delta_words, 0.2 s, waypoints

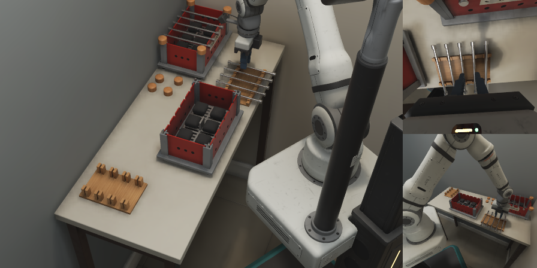R 147 1190 1421, 0 100 -1, 38 1 92, 24. Base. Camera 1271, 0 73 68, 100 0 0

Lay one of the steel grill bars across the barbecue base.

R right 19 down 19 away 30 tipaway 0 B500500500
